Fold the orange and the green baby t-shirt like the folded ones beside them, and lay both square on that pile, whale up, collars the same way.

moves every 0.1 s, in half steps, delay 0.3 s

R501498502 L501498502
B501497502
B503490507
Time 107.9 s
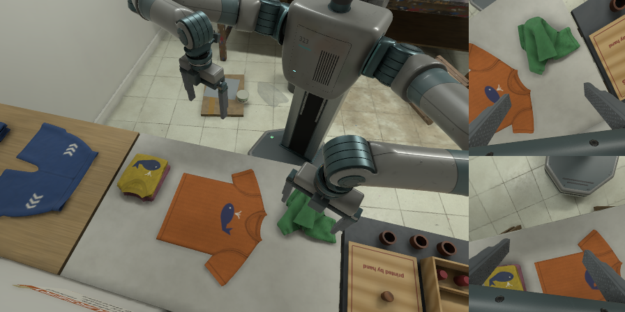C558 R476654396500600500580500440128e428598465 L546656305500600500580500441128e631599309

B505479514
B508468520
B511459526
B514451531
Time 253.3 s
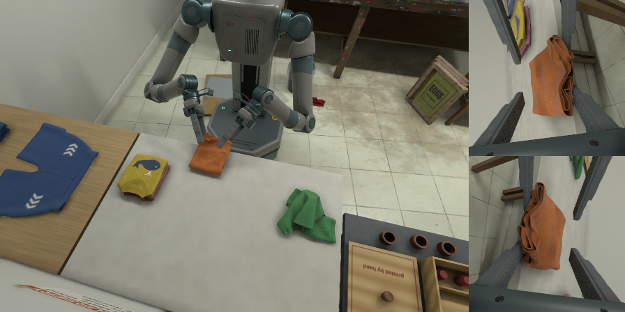C558 R465710397526544414488413452080e392729495 L483710392435544438513586549080e582741451

R504504512 L502506506
R504504512500500500491 L502506506500500500478
R503506510 L500506507
R502506509500500500492 L502506506498500501492
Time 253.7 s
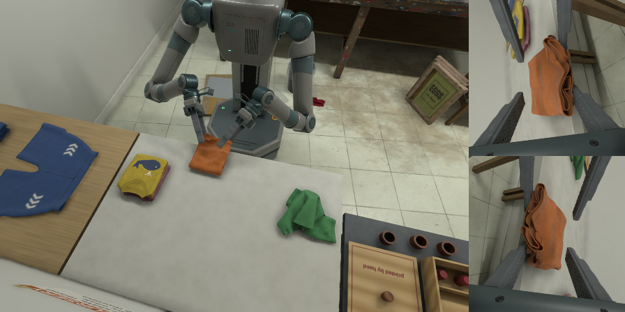C558 R466710398526544414488413452067e392729496 L483711393435545438513586549080e583741451

R502508509 L500510507
R503508508500500500492 L503508508500500500492
R503508508 L502508506e498508511
R502508506500500500492 L502508506500500500492
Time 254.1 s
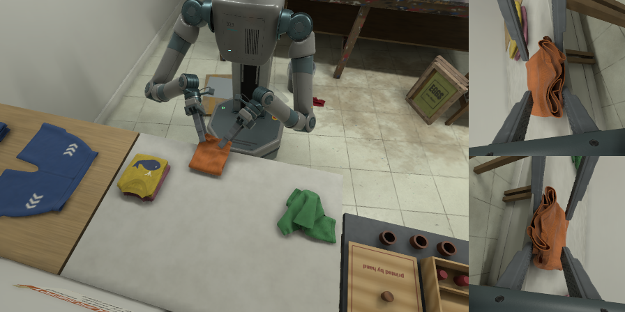C558 R466712400526544414488413452050e392730498 L483712393435544438513586549050e583742453

R503508508 L502508506
R503508508500500500492 L503510508500500500492
R503508508 L502508506
R500508507500500500492 L500508507500500500492
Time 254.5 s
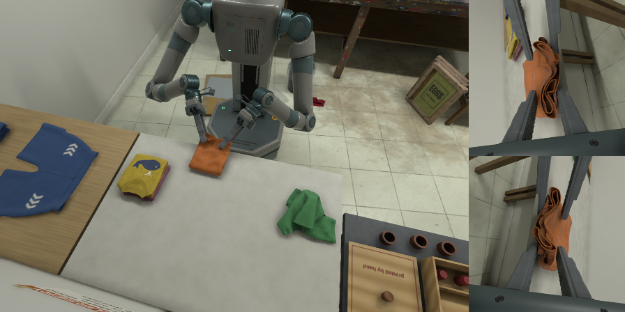C558 R466714401526544414488413451034e393732500 L483714395435544438512586549034e584744456

R500506507 L500508507
R501506504500500500491 L500506507500500500491
R501504504500500500491 L501506504500500500491
R502504503500500500495 L502504503500500500495
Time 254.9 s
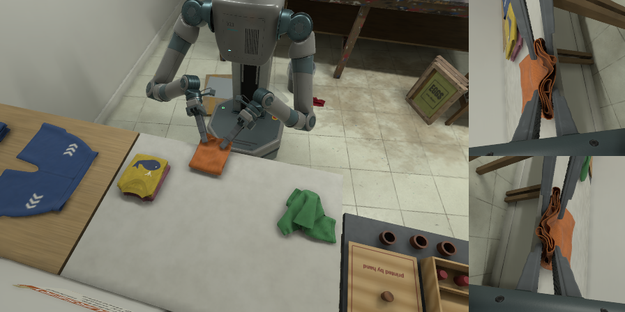C558 R467715402526544414487414451018e393733501 L484716396435544438512586549018e585745457

R502502503500500500495 L502502503500500500495
L501502502500500500495
R501500502 L501502502
hold
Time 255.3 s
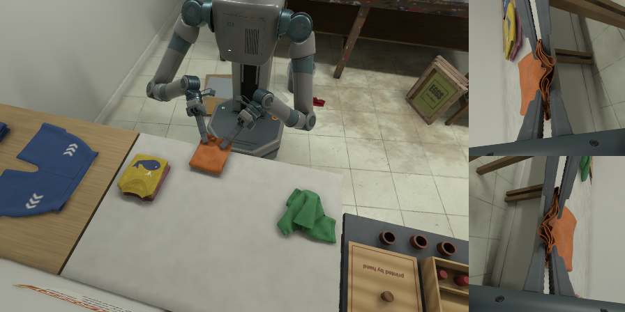C558 R467716402526544414487413452007e393733502 L484716396435544438512587548008e585745458

hold
R500496503 L501500502503500498500
R500492503503500500500 L501496502
R501488502506500498500 L501490502508500497500
R501482502509500498500 L501486504510500497500
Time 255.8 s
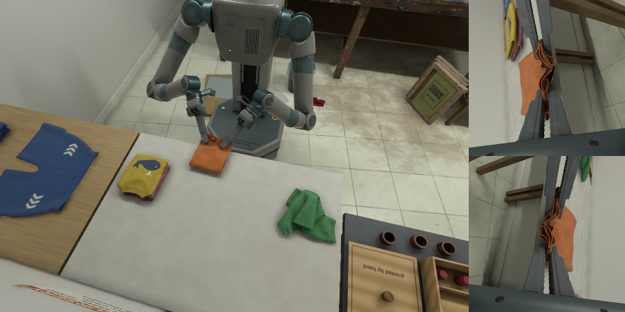C558 R467716402526544414487413452007e393733502 L484716396435543438512587548008e586746458

R501474502510500497500 L501478504512500496500
R500468503513500498500 L501472504513500498500
R501464504519500495500 L501464504519500495500
R502460506525500493500 L500460507525500493500
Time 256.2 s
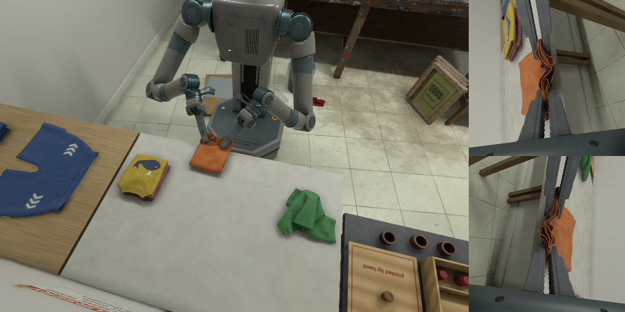C558 R467714403527548416487416448007e393731498 L484715396436548440514584552008e583743454

R502458509531500491500 L500458510531500491500e459438420
R500456513536500491500 L499458516536500491500e469424413
R499454518537500489500 L501456517536500491500e481412412
R497454520538500491500e493426435 L500456520537500489500e484408417
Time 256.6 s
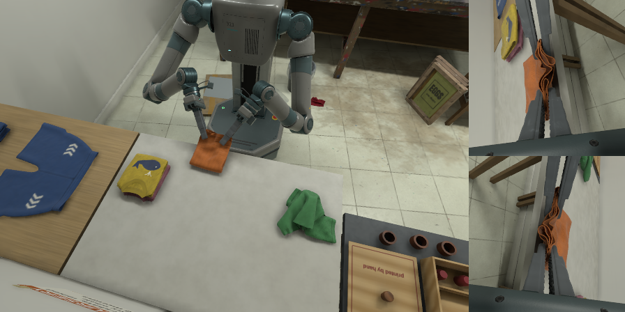C558 R467708403528556422484423439007e393726491 L484709397437556446516577561008e579739447

R499458521537500492500e480416445 L500460523537502489500e487410427
R498460524537500492500e470408455 L499462528538502491500e489414436
R500464530536500491500e469412466 L501464534536500491500e493420445
R501464537536500491500e468416474 L503464540536500491500e496424452
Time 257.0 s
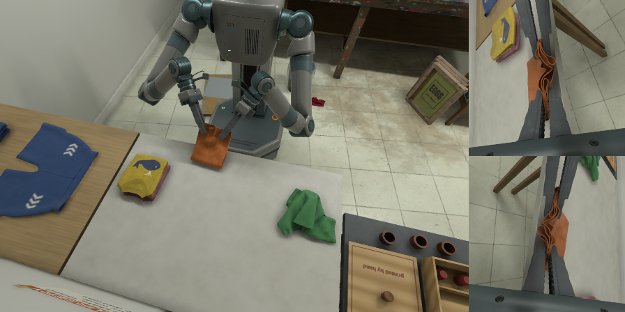C558 R467700406532571438479441422007e392711476 L484701400442572462520559578008e573720429

R502466546536500491500e468420481 L505466546536500491500e499428458
R504466552536498491500e469424489 L506468554536500491500e502434466
R505470559536500491500e469430496 L506474558534500492500e504440472
R506476561534500492500e468436501 L506478561534500492500e507446477
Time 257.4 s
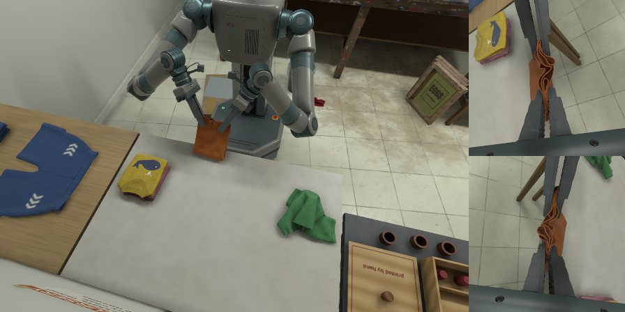C558 R467694412536581454477461411007e386696471 L484695407446581478523539589008e572707420

R504484562531500491500e469446509 L506486564532502493500e513454480
R504490562527498492500e474464509 L506490564528502494500e516460485
R504496562522500493500e474472515 L506496564524500495500e520464487
R506498561518500497500e473472518 L504496562519500495500e523464487
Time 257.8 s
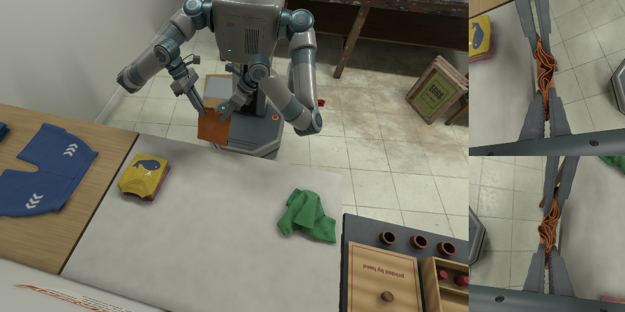C558 R467690422541587472475481405007e381684471 L485692417450587495525519595008e573696415

R504498558515500496500e476476518 L505498559515500496500e524464489
R504498552513498498500 L504498555513500498500e526464491
R504498545510498497500 L504498545510500497500e524468492
R503500538509500498500 L503498538509500498500e516476495
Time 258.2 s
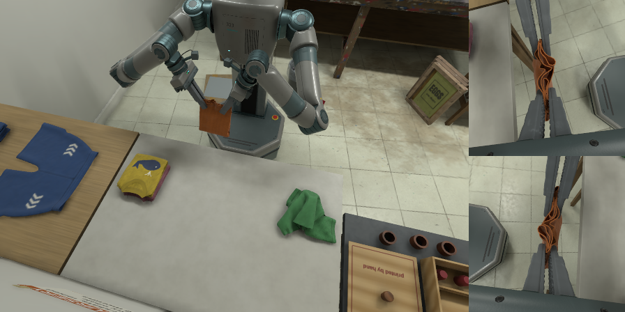C558 R468689432544588482474493404007e376678474 L485691427453588506525507597008e577690413

R502498529508500497500 L502498529507502500500e510482497
R501498522506500498500 L501498522e513486498
R502498513 L501498514503500500500e509488498
hold
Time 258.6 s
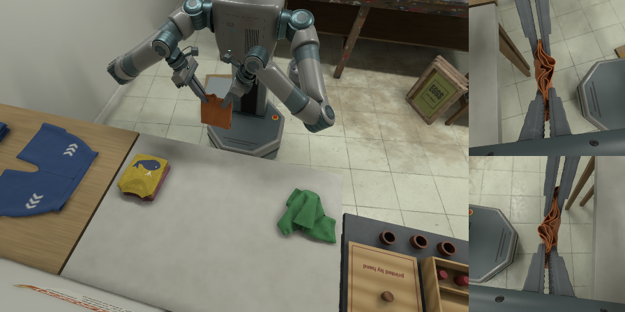C558 R468689439545588487474499403007e374678475 L486691434454588510525501597008e580684411

hold
hold
hold
hold
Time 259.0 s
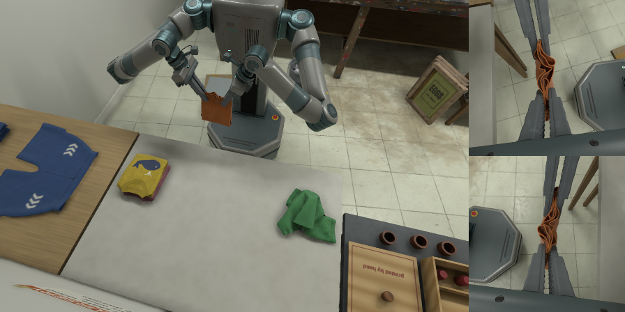C558 R468689440545588488475500403007e374678476 L486691436454588511525500597008e581683411

hold
hold
hold
hold
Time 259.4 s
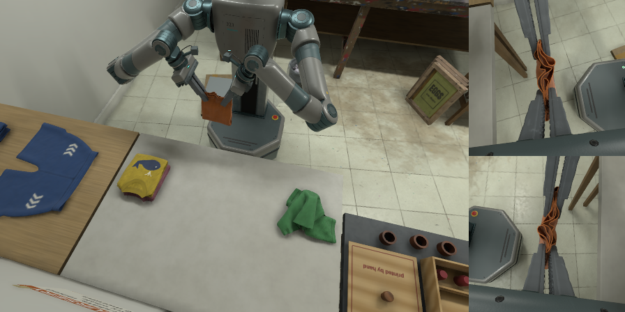C558 R468689440545588488475500403007e374678476 L486691436454588511525500597008e581683411

hold
L501496502
R501488502e500494500 L501488502e500494500
R501474502e500478500 L501474502e500478500
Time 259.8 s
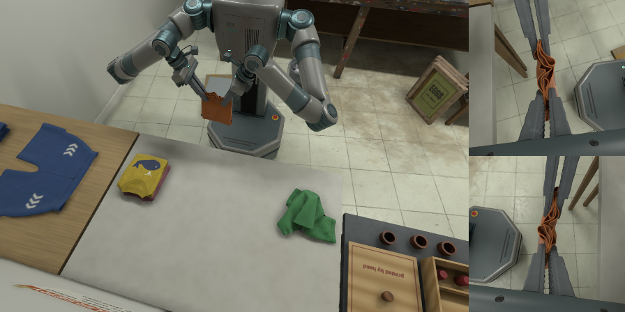C558 R468689440545588488475500403007e374678476 L486691436454588511525500597008e581683411

R501456502e502462499 L501458502502500499500e500462500
R501442502e502448499 L501442502e499448498
R501434502e502442496 L501434502e499440498
R501436502e500442497 L501436502e499442498
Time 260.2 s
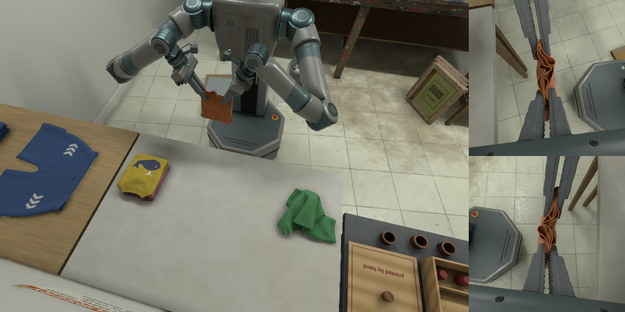C558 R468687440546588488475500403007e374676475 L486689436454588511525500597008e581681411

R502444503e502448499 L501444502e500448500
R502448503e500450500 L501446502e501452502
R501446502e500450500 L501446502e501450502
R501446502e500450500 L501446502e501450502
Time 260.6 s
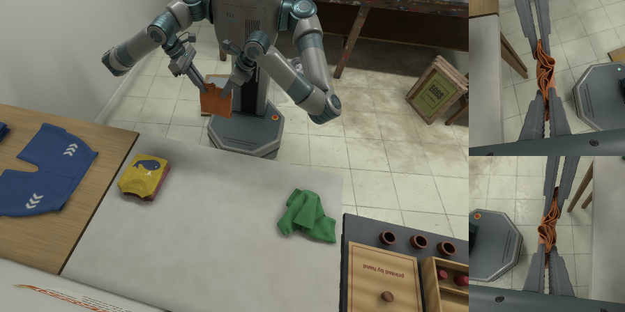C558 R468675440545588488475500403007e374664475 L486677436455588512525500597008e581669411

R500446503e500450500 L501448502e501452502
R500454503e500456503 L501454502e502458503
R501468502e499468506 L501468502e505470504
Re500486503
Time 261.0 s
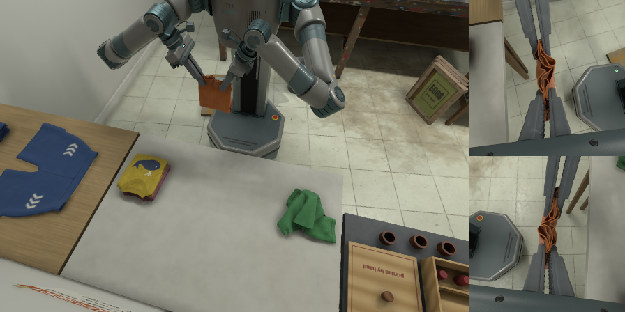C558 R468666440545588488475500403007e374655475 L486667436455588512525500597008e581659411

hold
hold
hold
L501496504
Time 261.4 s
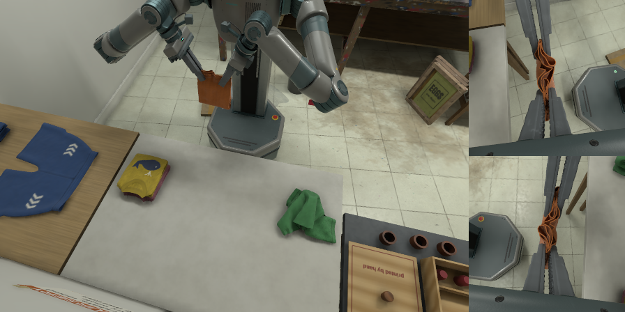C558 R468662440545588488475500403007e374650476 L486664436455588512525500597008e581655411

hold
hold
hold
B502500500
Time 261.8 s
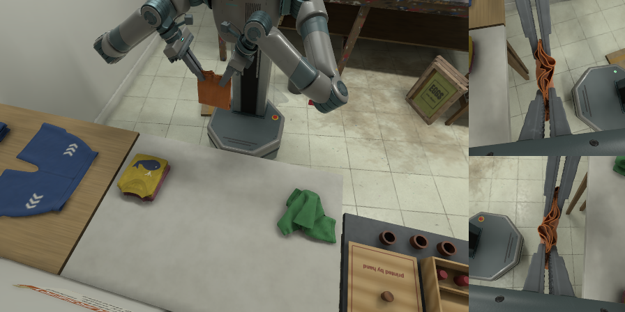C558 R468662440545588488475500403007e374650476 L486664436455588512525500597008e581655411

B510498500
B523495500
B535492500
B542490499
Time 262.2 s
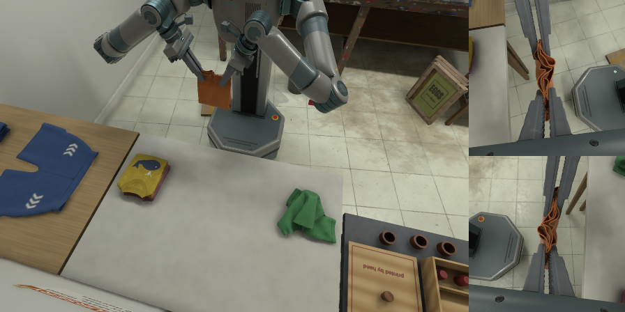C558 R468662440545588488475500403007e374650475 L486664435455588512525500597008e581655411

B544489499
B540490500
B532493500
B520496500
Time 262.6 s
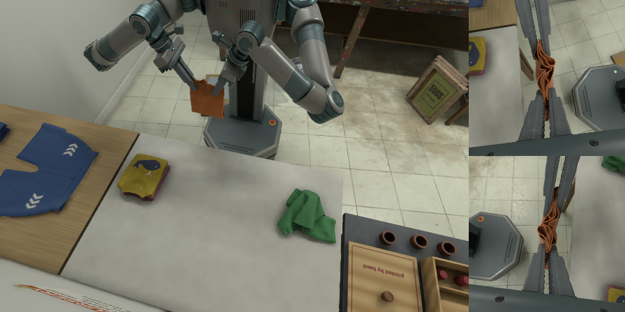C558 R459662423545588488474500403007e365651459 L477664419455588512525499597008e572655394

B508497500
B506494500
R502496506 B513487500
L496500498500500500500 B525477500
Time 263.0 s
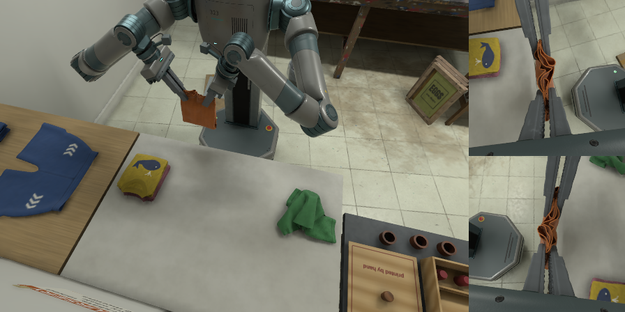C558 R455662415546588488475500403007e360650450 L472664410455588512525499597008e567655385

B534469500
B541463500
B545460501
B547458501
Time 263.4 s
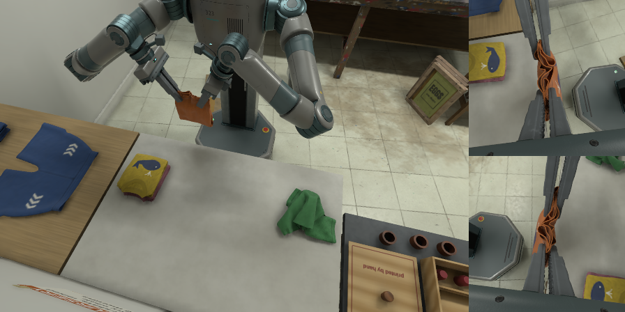C558 R445662409545588488475500403007e350651444 L462664404454588512525500597008e557656379

L504496505 B547458501
B545460500
B541463500
B535468500
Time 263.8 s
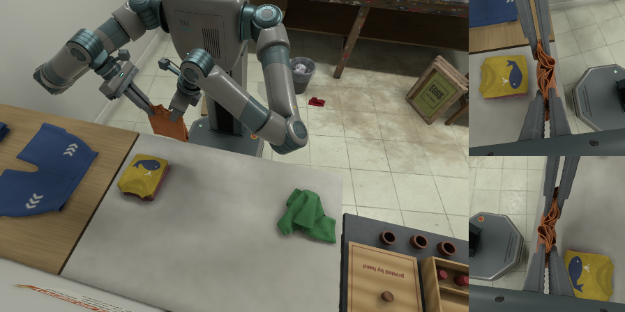C558 R422662394545588488475500403007e328650429 L439664389455588512525500597008e535655365

B527475501
B518484501
B508493500
hold
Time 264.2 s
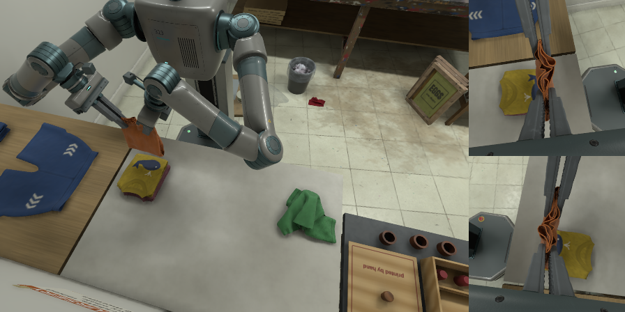C558 R404662382546588488475500403007e310650417 L421664377455589512525500597008e517655353

hold
hold
hold
hold
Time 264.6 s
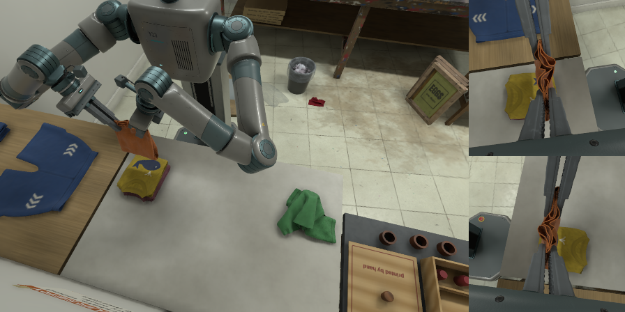C558 R403662381545588488475500403007e308650416 L420663376454588512525500597008e515655352

hold
hold
hold
hold
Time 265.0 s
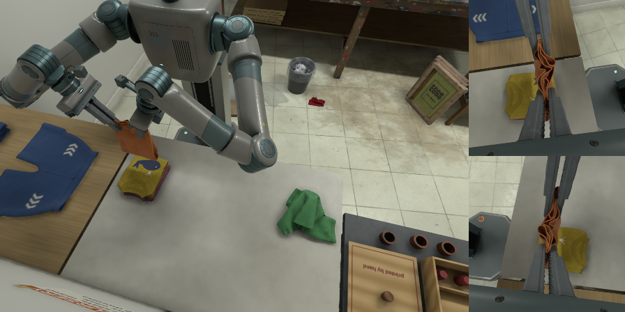C558 R402662381546588488475500403007e308650416 L419664376455588512525500597008e515655352

hold
hold
hold
hold
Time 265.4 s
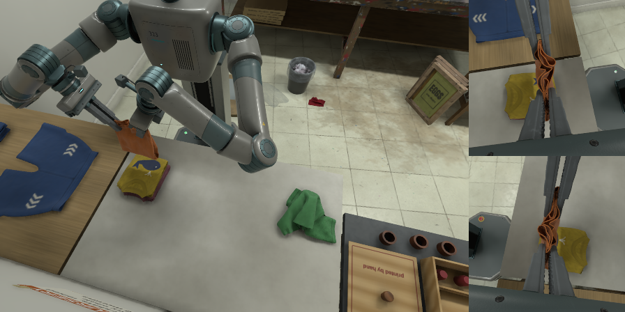C558 R402662381545588488475500403007e308650416 L420664376455588512525500597008e515655352

hold
hold
hold
hold
